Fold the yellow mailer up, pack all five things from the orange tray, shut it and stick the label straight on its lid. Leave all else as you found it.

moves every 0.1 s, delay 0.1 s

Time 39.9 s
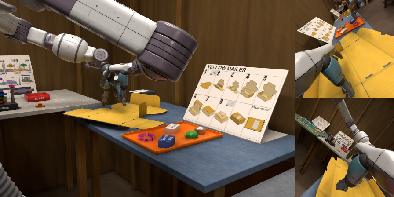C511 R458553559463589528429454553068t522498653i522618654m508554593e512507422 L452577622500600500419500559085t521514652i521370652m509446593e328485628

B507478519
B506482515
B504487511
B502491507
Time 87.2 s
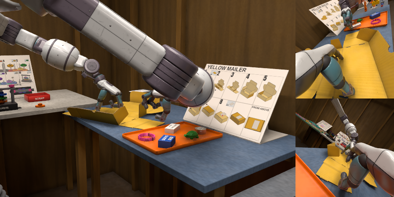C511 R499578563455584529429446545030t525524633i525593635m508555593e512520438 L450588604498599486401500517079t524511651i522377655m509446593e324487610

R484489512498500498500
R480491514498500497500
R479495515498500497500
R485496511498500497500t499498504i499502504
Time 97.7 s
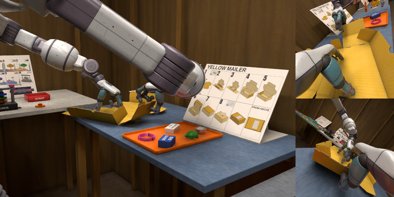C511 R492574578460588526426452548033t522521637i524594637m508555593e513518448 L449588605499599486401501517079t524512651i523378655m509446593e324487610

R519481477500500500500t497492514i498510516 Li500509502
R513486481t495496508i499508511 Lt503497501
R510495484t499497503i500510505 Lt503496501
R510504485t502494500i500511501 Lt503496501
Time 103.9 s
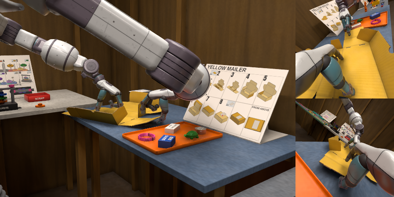C511 R499584566472594518421466550041t522516648i521600649m508555593e515516442 L449588605498599486401501517080t523512651i522378655m509446593e324487610

R497505505492500487500t500501497 Li500509502
R496506504491500487500t502501497
R496506505491500487500t499501499i500500499e507486511
R496506505492500487500t500501500
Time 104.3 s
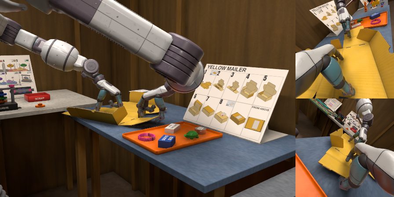C511 R498586567488599507416486553040t523516645i522599646m508555593e517513445 L449588605498599486401501517080t523512651i522378655m509446593e324487610

R496506505492500487500t499501500 Li501509502
R494506505491500487500
R488503509491500488500
R483499514492500488500t499501499 Li501509502
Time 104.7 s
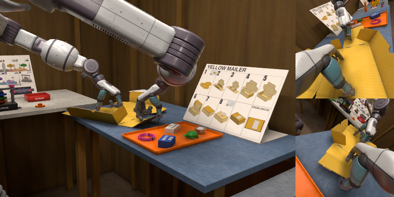C511 R497588568508600495416509554040t522516645i522599646m508555593e519508451 L449588605498599486401501517080t523512651i522379655m509446593e324487610

R480498515492500488500t499502499
R481499514492500489500
R483499512493500490500
R486500511494500491500e497495525
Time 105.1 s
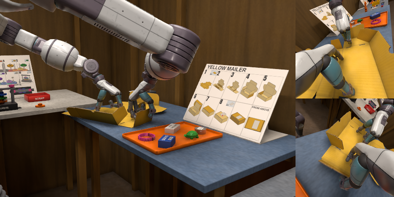C511 R490586572525596484420529552040t522517645i522599646m508555593e518506461 L449588605498599486401501517080t523512651i522379655m509446593e324487610

R492501507496499495500 Li501508501
R498500503499499500500
R506496497504500507500
R512490494508500513500 Li500508502
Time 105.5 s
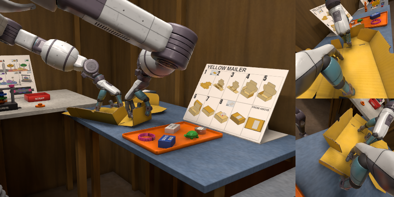C511 R488585574529594482421535550040t522517645i522599646m508555593e517505468 L449588605498599486401501517080t524512651i522378655m509446593e324487610

R516487491510500516500t500501500 Li500509502
R516487491510500517500t500499503i500502503
R514488489510500517500t500496507i500501507 Li500510502
R512488488510500517500t500493508i500507507
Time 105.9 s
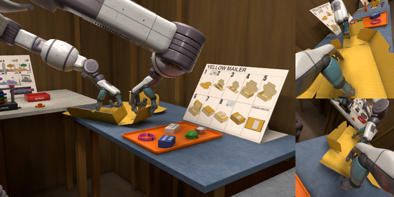C511 R492579570507600496416509554041t521517646i522601648m508555593e520505454 L449588605498599486401501517080t523512651i522378655m509446593e324487610

R512489485510500517500t499491505i500508504
R513490485510500517500t500489502i499512502
R514495486510500517500t501488501i499512501
R514499487510500517500t504490500 Li501509502
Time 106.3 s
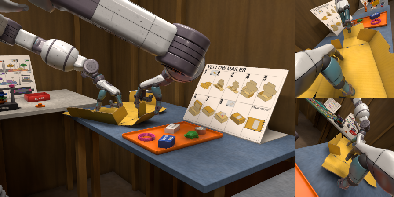C511 R496573564484598511417480553058t521505653i521612654m508555593e520507441 L449588605498599486401501517080t523512651i522379655m509446593e324487610

R514503488511500517500t500495500i500504500e492513484
R513505490510500516500t499498500
R509505494506500510500
hold
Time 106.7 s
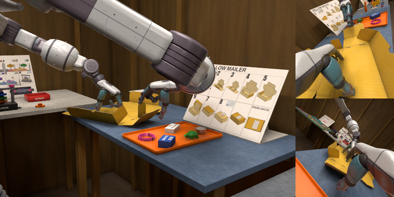C511 R500573560462589525425455548068t522498653i521618655m508555593e517512433 L450588605499599486401501517079t524512651i522379655m509446593e324487610

R501502502500500501500 Li500508501
hold
hold
hold
hold
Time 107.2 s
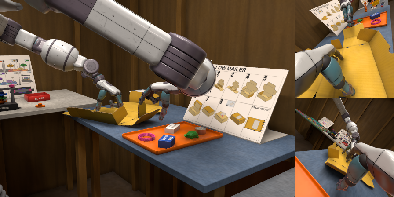C511 R500573559461588526426453548069t522498653i521618655m508555593e517513433 L449588605498599486401501517080t524512651i522378655m509446593e324487610

Li501509502
R501504502
R501513506
R499522511
R491520515
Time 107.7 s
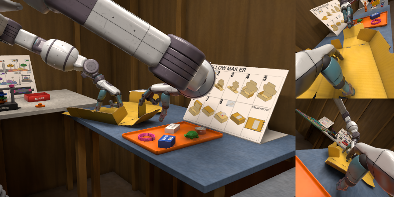C511 R500576561461588526426453548069t522498653i521618655m508555593e516514434 L449588605498599486401501517080t524512651i522378655m509446593e324487610

R483512517
R479505517e498505510
R478501516e499503509
R480495515500500500500e500501507
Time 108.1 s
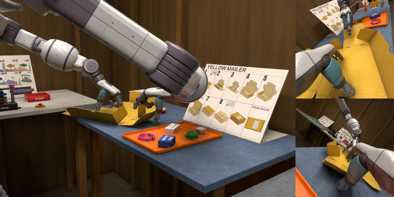C511 R492580567461588525426453548069t522498653i521618655m508555593e514518440 L449588605498599486401501517080t524512651i522378655m509446593e324487610

R480487515
R481479515
R481473514
R481470514
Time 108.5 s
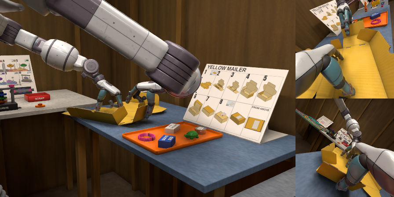C511 R482571574461589525425454548070t521496653i521618655m508555593e514517443 L450588605498599486401501517080t524512651i522378655m509446593e324487610

R479470515e505491507
R477475517t500503500e503493511
R478483516e501497512
R494501506
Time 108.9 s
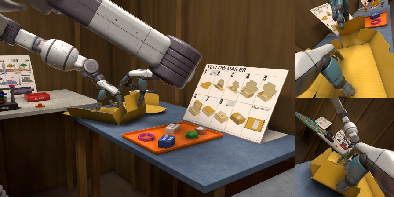C511 R474560579461589525425454548070t521496653i521618655m508555593e516514445 L450588605498599486401501517080t524512651i522378655m509446593e324487610

R512516495t500503500
R519528490 Li500510502
R515534492
R507534498t500502501
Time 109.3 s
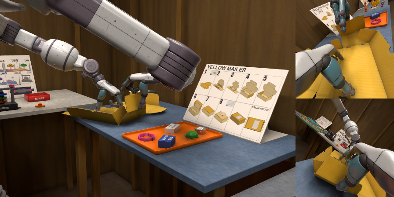C511 R477567577461589525425453548068t521498653i521619655m508555593e515516445 L450588605499599486401501517079t524512651i522379655m509446593e324487610

R501530502e494509504
R499524504
R500515503
R504498499
